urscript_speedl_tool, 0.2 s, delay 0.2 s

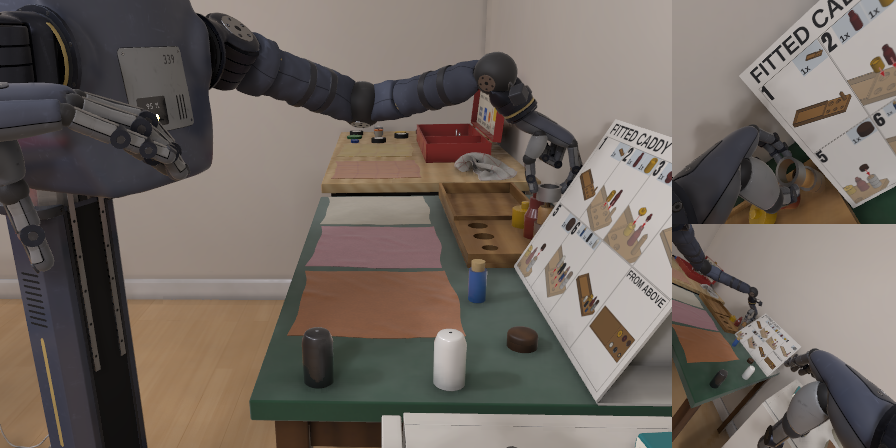R -182 118 445, 43 87 24, 75 -50 43, 96, tips 15 -12 123, 21 106 124, 4 106 125, -13 107 122, -28 104 102. L 375 256 1035, -1 100 0, -100 -1 6, 35, tips 15 -20 124, 24 -70 125, 6 -70 125, -10 -43 55, -22 -42 50. Base. Camera 1150, -1 29 96, 100 3 0

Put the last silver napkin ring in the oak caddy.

speedl(in_tool([0.000, 0.000, 0.000, 0.00, 0.00, 0.00]), a=5) # right
rq_move(0) # right
set_thumb([0.000, 0.000, 0.000]) # right
set_index([0.000, 0.000, 0.000]) # right
set_middle([0.000, 0.000, 0.000]) # right
set_ring([0.000, 0.000, 0.000]) # right
set_little([0.000, 0.000, 0.000]) # right
speedl(in_tool([0.003, 0.004, 0.012, 0.00, 0.00, 0.00]), a=5) # left
rq_move(202) # left
set_thumb([0.000, 0.000, 0.000]) # left
set_index([0.000, 0.000, 0.000]) # left
set_middle([0.000, 0.000, 0.000]) # left
set_ring([0.000, 0.000, 0.000]) # left
set_little([0.000, 0.000, 0.000]) # left
set_base([0.000, 0.000, 0.00])
